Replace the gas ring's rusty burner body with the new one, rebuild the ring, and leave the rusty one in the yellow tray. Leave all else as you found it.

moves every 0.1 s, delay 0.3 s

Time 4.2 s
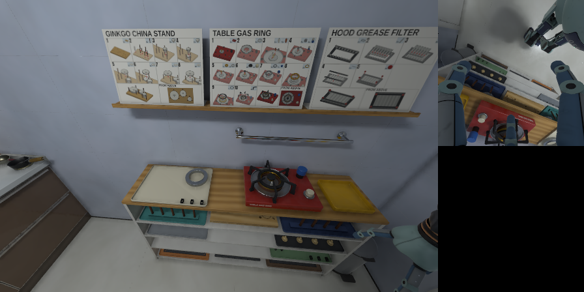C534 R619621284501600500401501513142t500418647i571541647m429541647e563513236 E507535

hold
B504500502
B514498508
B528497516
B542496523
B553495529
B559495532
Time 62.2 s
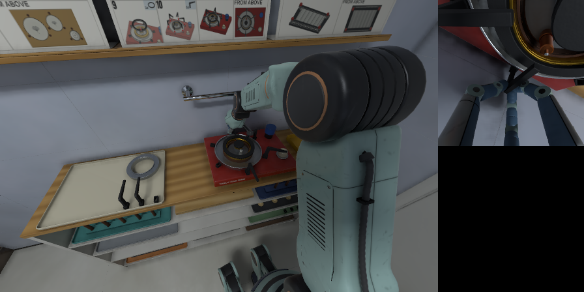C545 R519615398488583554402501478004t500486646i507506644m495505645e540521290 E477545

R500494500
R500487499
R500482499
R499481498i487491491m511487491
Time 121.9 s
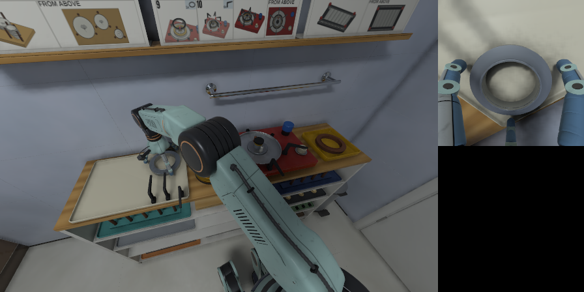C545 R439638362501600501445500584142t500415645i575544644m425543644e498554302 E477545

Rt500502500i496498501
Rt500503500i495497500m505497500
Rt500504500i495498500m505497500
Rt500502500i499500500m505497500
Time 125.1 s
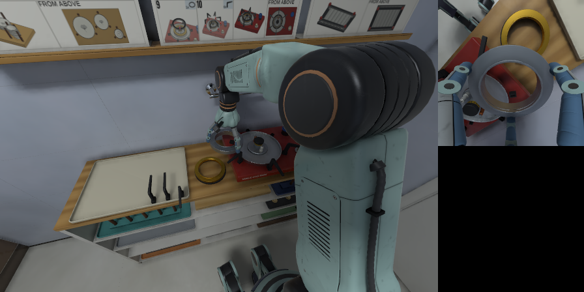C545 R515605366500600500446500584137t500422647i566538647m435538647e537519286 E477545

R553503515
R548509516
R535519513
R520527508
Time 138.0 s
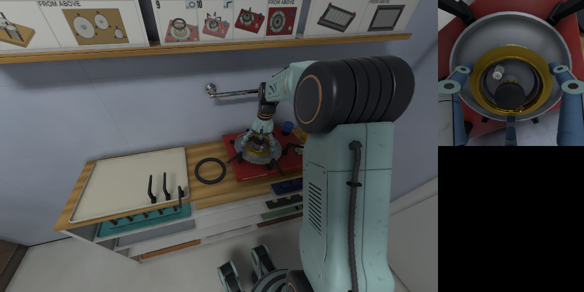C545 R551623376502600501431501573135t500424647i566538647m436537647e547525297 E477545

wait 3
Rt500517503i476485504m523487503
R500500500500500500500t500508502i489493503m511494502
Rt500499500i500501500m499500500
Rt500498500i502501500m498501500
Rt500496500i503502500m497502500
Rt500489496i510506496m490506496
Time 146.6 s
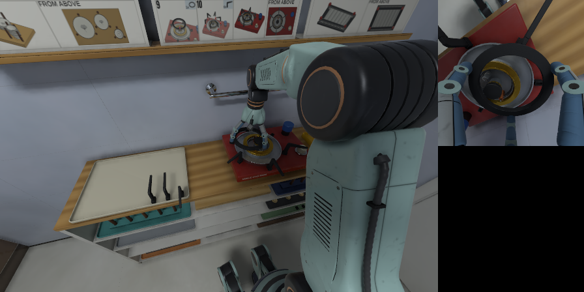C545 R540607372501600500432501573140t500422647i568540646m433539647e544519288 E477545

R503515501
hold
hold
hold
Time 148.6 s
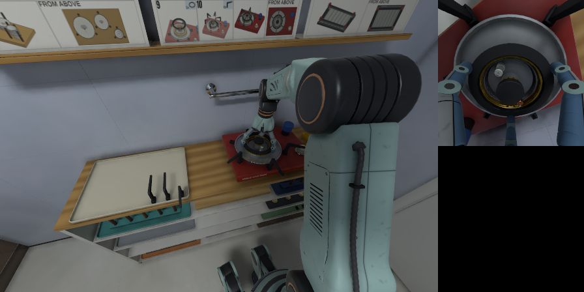C545 R551620376501600501432500573140t500422647i568540646m433539647e547524296 E477545

hold
R500500500t499513503i482489505m516492504
Rt500503501i496498502m504498501
Rt500498500i501501500m499501500
Rt500496500i503502500m497502500
Rt500494498i505503498m494503498
Rt500492496i507504496m492505496
Ri505502497
Rt500497498m496502498
hold
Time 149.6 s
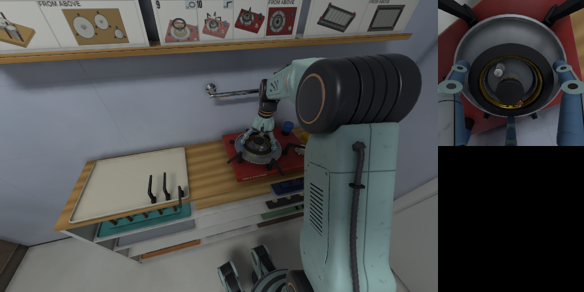C545 R551620376501600501432500573142t500416646i573543645m428542646e547524296 E477545

hold
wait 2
R500497500
R500485500
R499474498501500499500
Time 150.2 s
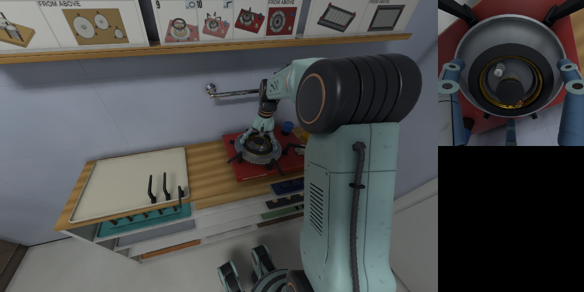C545 R551620376501600501432500573142t500411643i577544643m423544643e547524296 E477545

R493469493503500497500
R485471486505500495500t500510504i492496504m509495504
R474481477508500491500t500514504i489494504m512493504
R467491470510500488500t500511503i490494503
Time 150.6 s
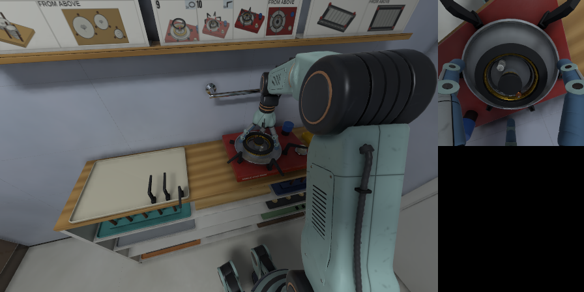C545 R551612376502600502432500573142t500411643i577544643m423544643e547522293 E477545

R463497466512500487500i490494501m512493501
R463500466512500487500i489494500m510494500
R464502466512500487500t500502500i490494500m510495500
R466504469511500488500t500509500i490494500m509495500
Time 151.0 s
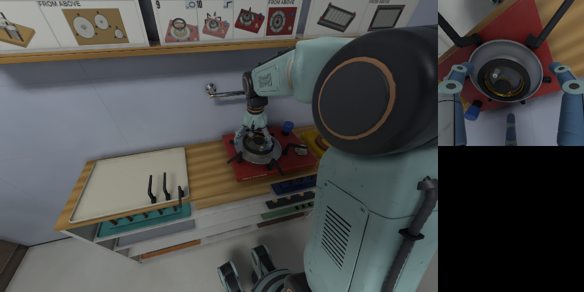C545 R539605366516598515432500573136t500424647i566538647m434538647e543514279 E477545

R472504475509500491500t500510500i490494500m510494500
R481503483506501493500t500510500i490494500m510494500
R492502492t500508500i490494500m510494500
Rt500508500i490494500m510494500
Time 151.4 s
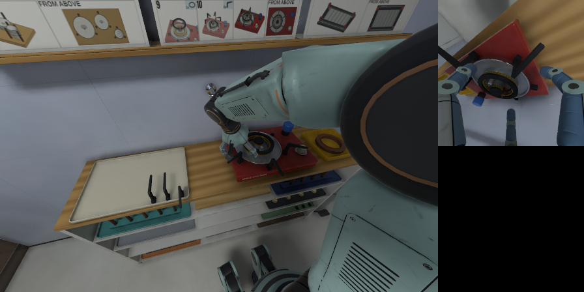C545 R524606352534589532431500573112t500431647i553531647m447531647e542510267 E477545

R500500500t500509500i490494500m510494500
Rt500510500i490494500m510494500
Rt500510500i496498500m505497500
Rt500509500i496498500m504498500
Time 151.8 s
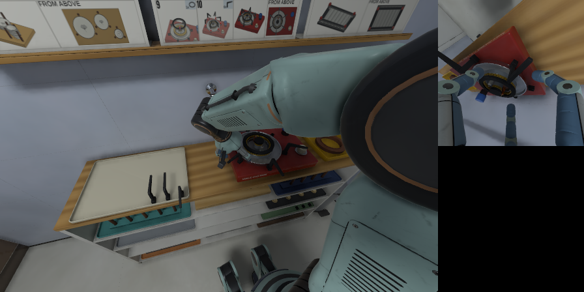C545 R521607349538586535432500573085t500442647i541523647m460523647e541510266 E477545

Rt500511500
Rt500501499i497498499m504498499
Rt500506498i490494497m509494497
R501502502t500502500i499499500m501499500
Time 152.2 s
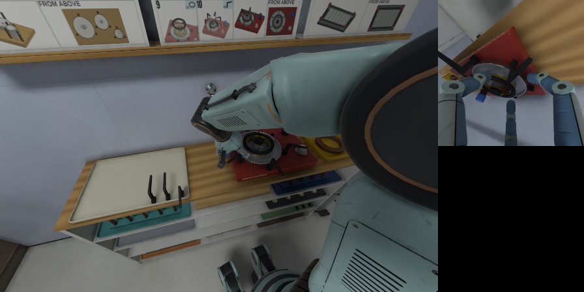C545 R521607349538586534432500573066t500454647i534520647m467519647e541510266 E477545

R505510507499499499500t500509499i493496499m507496498
R507516511t500503500i504503501m495503501
R507518510499500499500
R505516506499500499500t500503501i498499501m502499501
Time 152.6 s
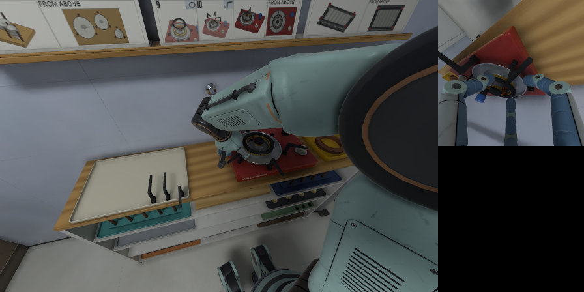C545 R521607350538586534432501573054t500460646i529516646m472516646e541510266 E477545

R503510503i497498501m503498501
Rt500504500m504498500
R500501500t500505500i496497500m504498500
Rt500505500i495497500m505498500
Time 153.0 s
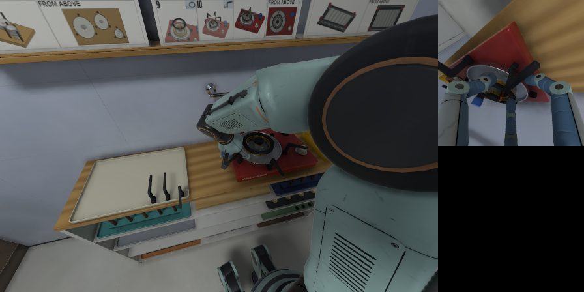C545 R524614353539586533432503573054t500464646i530518646m470517646e538512271 E477545

Rt500505500i495497500m504498500
Rt500505500i495497500m504497500
Rt500505500i495497500m504497500
Rt500505500i495497500m504497500
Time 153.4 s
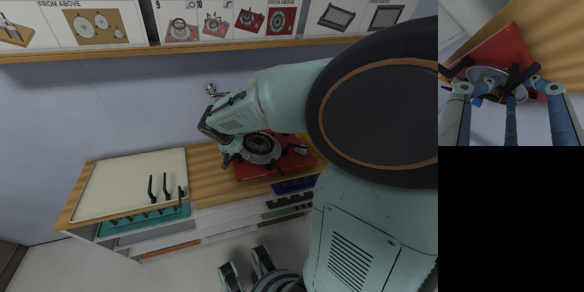C545 R524615354539586533432503573040t500471647i524514647m477514647e538513272 E477545

Rt500505500i495497500m505498500
Rt500505500i495497500m505498500
Rt500505500i495497500m505498500
Rt500505500i495497500m504497500
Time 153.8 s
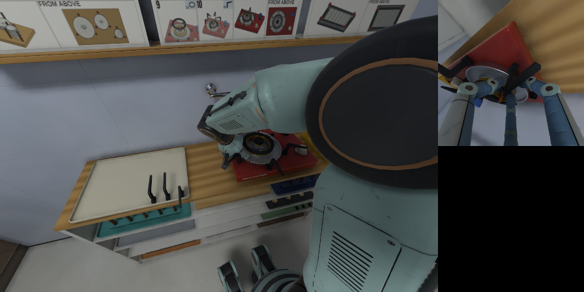C545 R524615354539586533432503573028t500477647i518510647m481511647e538513272 E477545

Rt500505500i495497500m504497500
Rt500505500i495497500m505497500
Rt500501500i499499499m505497500
Rt500502499i497498498m502499499
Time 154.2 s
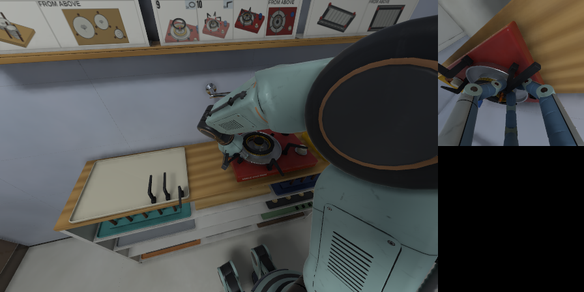C545 R524615354539586533432503573015t500484647i512507647m486508647e538513272 E477545

Rt500508496i490494494m508495495
Rt500515493i483490490m514491490
Rt500518490i482487487m517489487
Ri486488489m514489489
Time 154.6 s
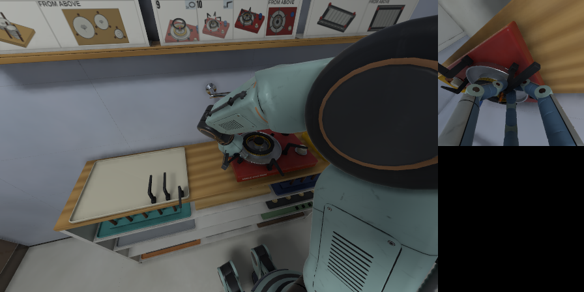C545 R524615354539586533432503573010t500485647i510506647m490506647e538513272 E477545

R500497499m514489490
R500492499500501500500t500516491m513489490
R499486499i487487489
R499482500
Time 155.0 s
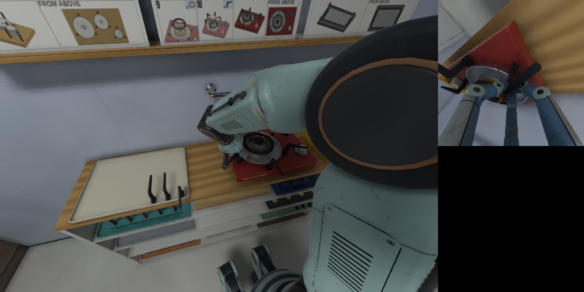C545 R524615354539586533432503573003t500487646i505505645m493505645e538513272 E477545

R502481502499500501500
R510480508499500502500i488486490m513488490
R519479516500500503500
R530478525501500506500
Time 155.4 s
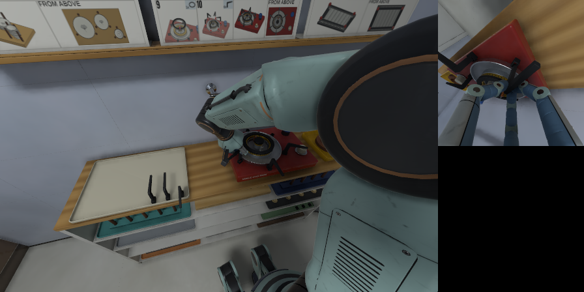C545 R524609353539586533432503573003t500487646i505505645m493505644e539512270 E477545

R537480532501500507500i484489488m515490489
R541485535501500508500
R542491536501500508500
R543495536501500508500
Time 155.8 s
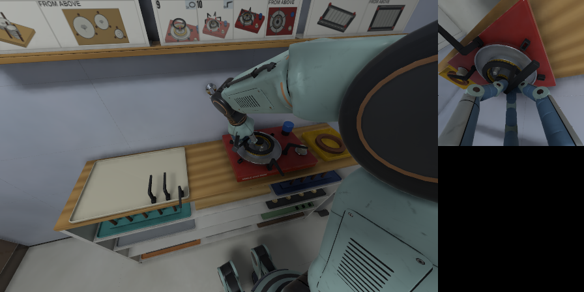C545 R534600362533589533432498573003t500486646i505504645m494505644e542510267 E477545

R543499536501500508500
R543505535503500508500
R543510535504500508500
R541516534503500508500
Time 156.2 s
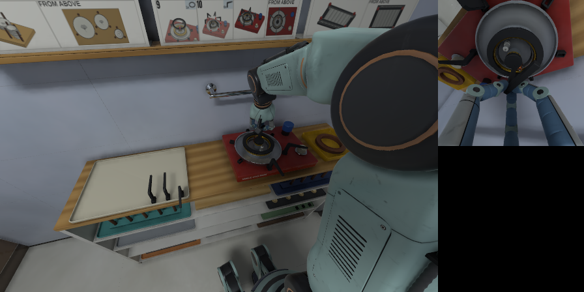C545 R552597377522592533433490573003t500486646i505505645m494505644e544512273 E477545

R537519532500500507500
R527517525499500505500
R518513517499500503500
R508507508499500501500
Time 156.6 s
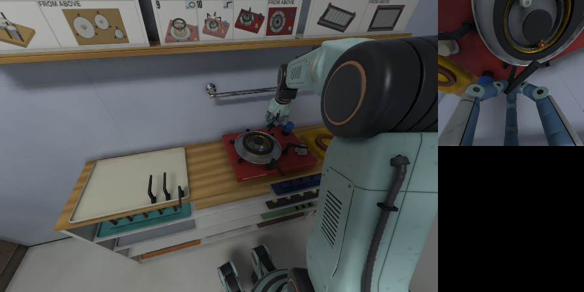C545 R570602392510593536435479573003t500486646i505505645m494505644e550517286 E477545

hold
hold
hold
hold
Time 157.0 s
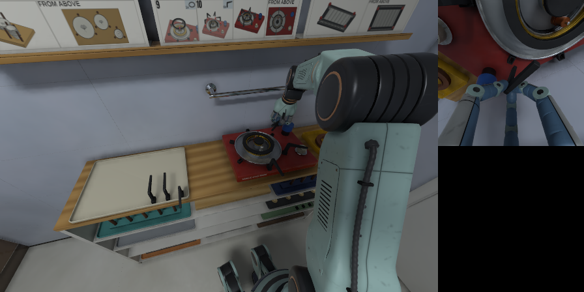C545 R577606398506594533436478573003t500486646i505505645m494505644e555523295 E477545

R500502498500499501500
R500504497
R501504497
R500504497500500501500
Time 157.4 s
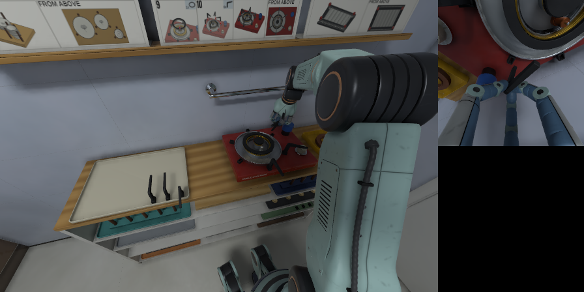C545 R576606398506594534436478573003t500486646i505505645m494505644e554523295 E477545

R500504496500499502500
R501504496
R501504498
R500503500
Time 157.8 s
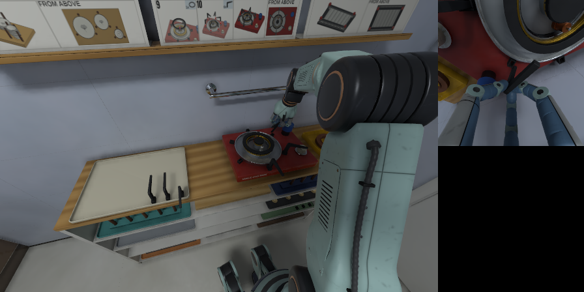C545 R576608397504594534435477573003t500486646i505505645m494505644e555523295 E477545

R499502500
R499502500
R500502500
R500503500
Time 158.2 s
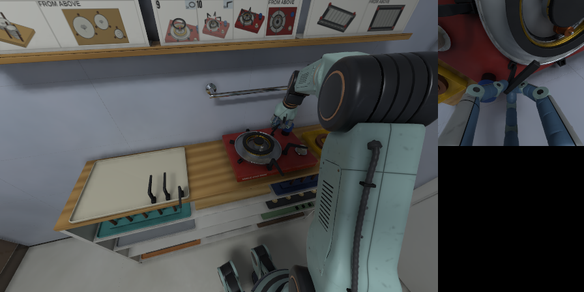C545 R577610396503594534435476572003t500486646i505505645m494505644e555523295 E477545

R500503500
R500502500
R500500500
hold
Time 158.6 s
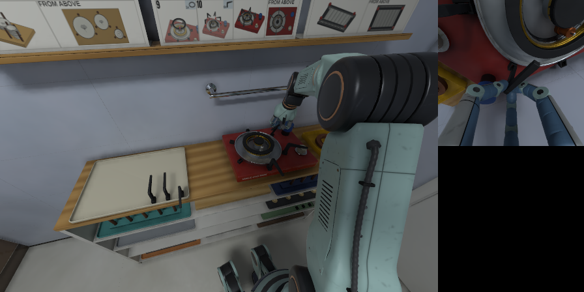C545 R577611396504594534435476572003t500486646i505505645m494505644e555523295 E477545

hold
hold
hold
hold
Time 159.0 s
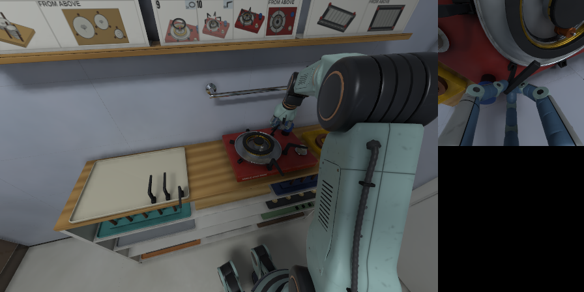C545 R577611396503594534435476572003t500486646i505505645m494505644e555523295 E477545

R503500500499500499500
R506500501499500496500
R504500501498500494500
R499501501498500491500t500516492i485487488
R495502502497500489500i484488488
R491502502496500488500
R490503502497500488500
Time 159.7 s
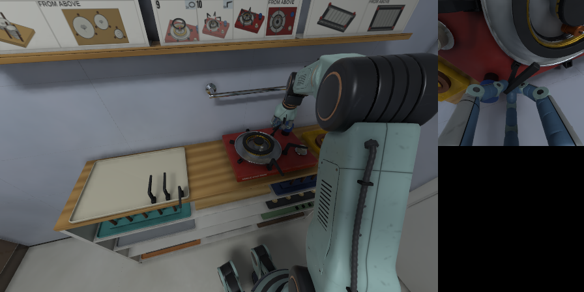C545 R578611396508594532434481572003t500486646i505505645m494505644e555524296 E477545

R491503501498500491500
R494502500499501495500
hold
R500500500
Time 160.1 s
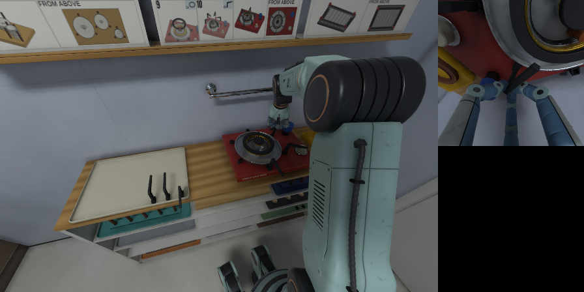C545 R575612397524593528432495573003t500486647i505505645m494505644e551525298 E477545

hold
hold
R499501500
R498503500
R498505500
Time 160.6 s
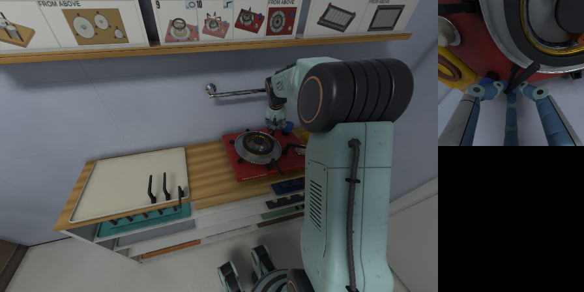C545 R574613397528592527432499573003t500486647i505505645m494505644e550526299 E477545

R498505500500499500500t500513494i488491492m512492492
R499503500t500504498i496497498m504497498
Rt500499500i501501500m499500500
Rt500497500i502501500m497501500
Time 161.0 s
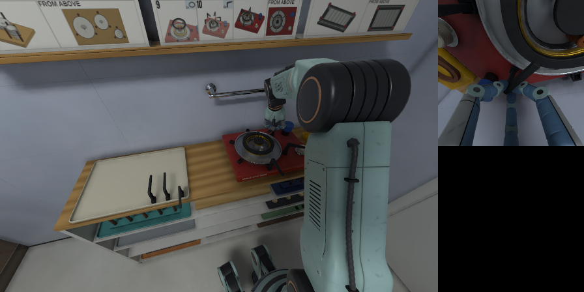C545 R574614397528592527432499573003t500486647i505505645m494505644e549526299 E477545

Rt500495500i504502500m496502500
Rt500490500i512505501m490505501
Rt500494500i513505501m490505502
Rm492504501
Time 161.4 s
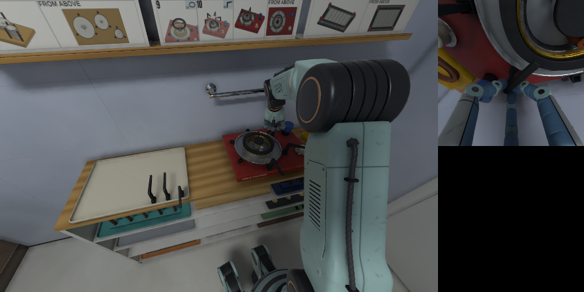C545 R573615397528592527432499573009t500483647i507506645m491506645e549526299 E477545

hold
hold
R499498500
R494488496
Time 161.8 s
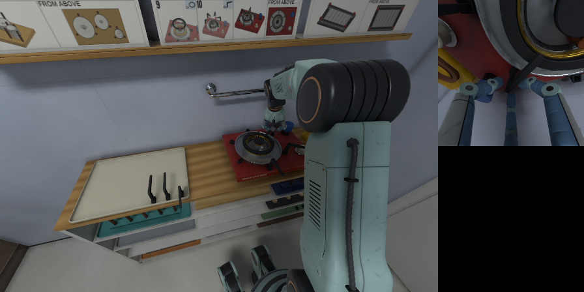C545 R573615397528592527432499573029t500476647i519511646m482511646e549526299 E477545

R488478492
R481474485500498500500
R475477480500496500500
R467487472500492501500
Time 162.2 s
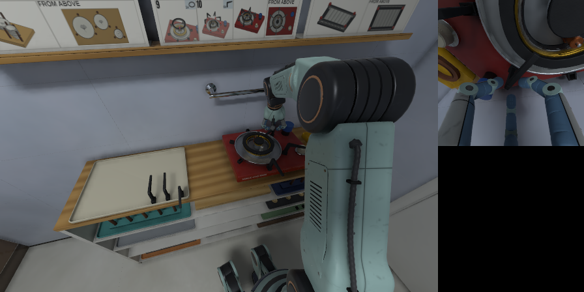C545 R571611396528592527432499573031t500476647i520512646m481512646e549525298 E477545

R461498467500488501500
R457502464501487500500
R457501464501487500500
R457501464501487500500
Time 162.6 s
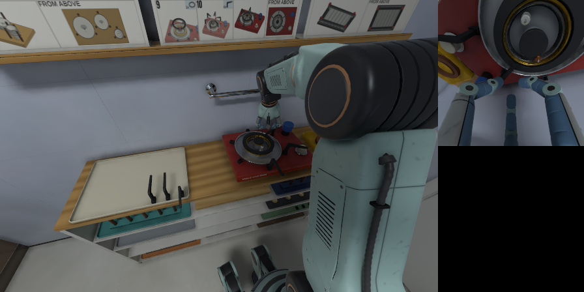C545 R559604386525592530425498567031t500476647i520512646m481512646e546518287 E477545

R457501464501487501500
R458501465501487501500
R458501465501486500500
R458501465501486500500
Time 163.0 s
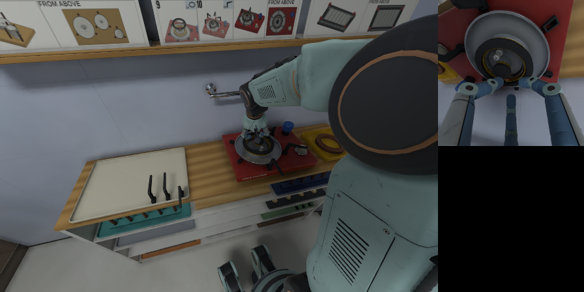C545 R540604371519591537414498551031t500476647i520512646m481512646e544512272 E477545

R457501464501487501500
R457501465501487501500
R457501465501487501500
R457503465501487500500
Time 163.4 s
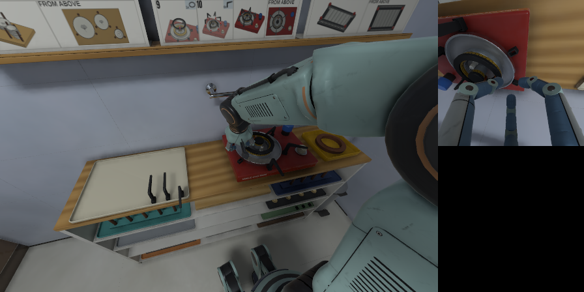C545 R521605356511590542405497532031t500476647i520512646m481512646e545508260 E477545

R458505465502487500500
R457509465502487500500
R458512466502487500500
R458514467503487499500
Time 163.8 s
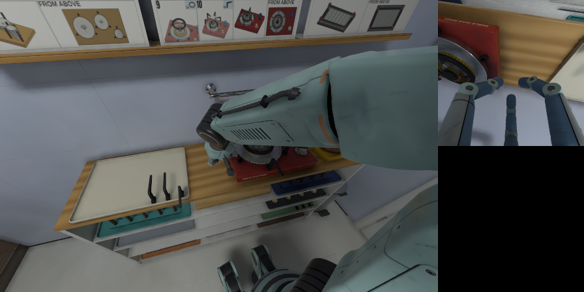C545 R503606341503589546401497513031t500476647i520512646m481512646e549507254 E477545

R459515467503488499500
R459517466503488499500
R461516468503488500500
R468513474503490500500
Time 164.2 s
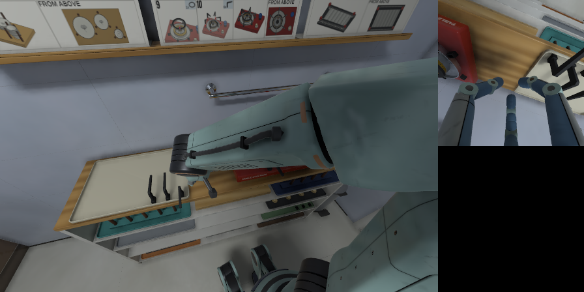C545 R484611326495586550400498494031t500476647i520512646m481512646e549507256 E477545

R477509482502493500500
R487505490
R496502497
hold
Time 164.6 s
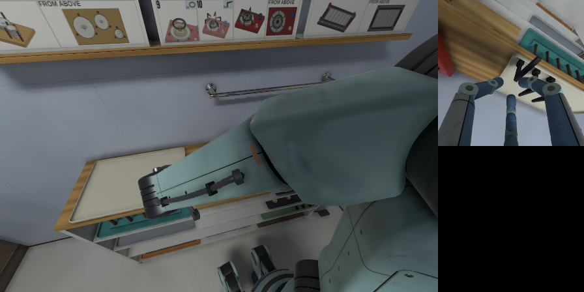C545 R469617313489584553402500479031t500476647i520512646m481512646e541509260 E477545

R500500501500499500500
R500500500
hold
R500501501
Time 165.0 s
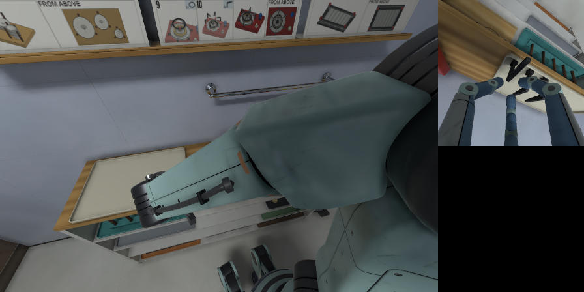C545 R467618312487584553403500477031t500476647i520512646m481512646e539509261 E477545

R498509507
R495517513500501500500
R495521513
R497519510t500506499i496498500m503498500
R500511505
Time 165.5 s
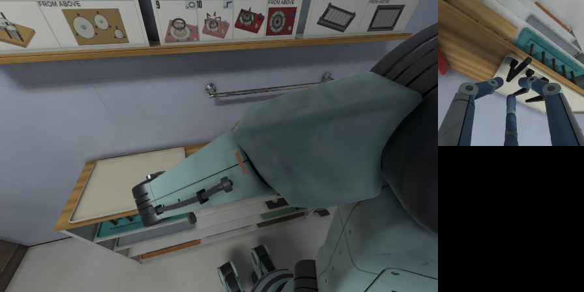C545 R466619313487584553403500476031t500476647i520512646m481512646e537510262 E477545

R500504501t500505500i496498500m503498500
R500501500t500504500i496498500m503498500
Rt500504500i496498500m503498500
Rt500505500i496497500m503498500
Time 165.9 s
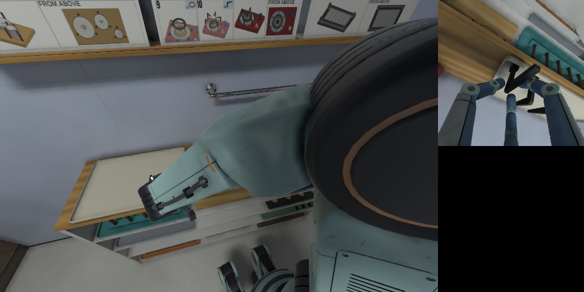C545 R465626317488584553403500477024t500481646i518510646m482511646e531512265 E477545

Rt500504500i496497500m504498500
Rt500500501i496497500m504498500
Rt500503498i496497498m503498498
Rt500510495i489493493m509494494
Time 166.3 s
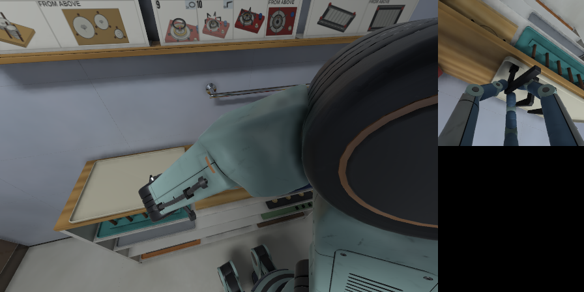C545 R465627317488584553403500477015t500486646i513508647m486509646e530512265 E477545

Rt500516491i483490488m515490490
Rt500517490i484489488m514490490
Rt500517491i489489492m511490493
Ri490488492m510490493
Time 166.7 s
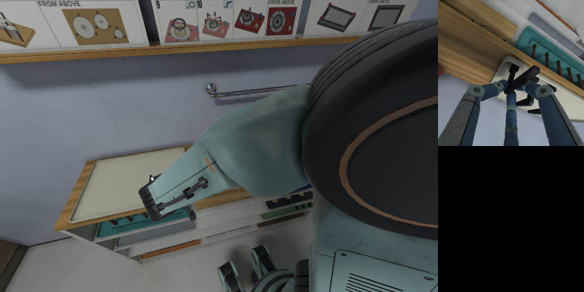C545 R465627317488584553403500477009t500487646i510507646m490507645e530512265 E477545

Ri491488492m509489493
R500498500t500516492i487489490m513490491
R500493499
R499487499
R499483499
R501482502
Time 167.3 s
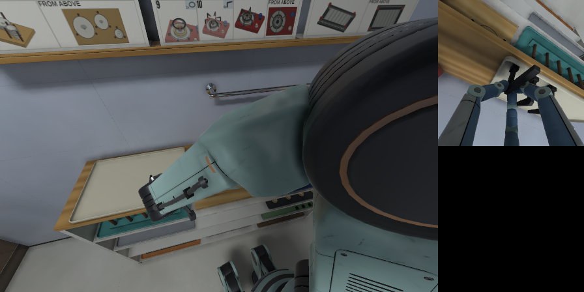C545 R465626317488584553403500477004t500488646i506506644m493506644e531512265 E477545

R506483510
R512485521500500501500
R520488535500500502500
R527491543500500503500
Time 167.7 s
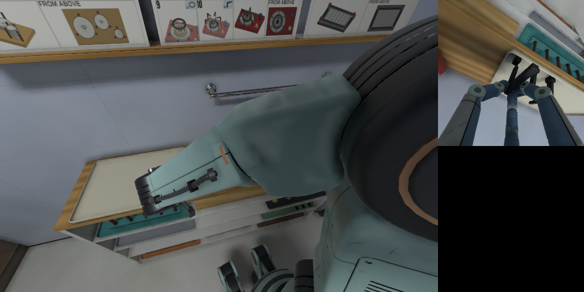C545 R465619318488584553403500477004t500488647i506506644m494506644e535511263 E477545

R532493545501501503500
R536492542501501503500
R539492539501500503500
R542491538501500503500
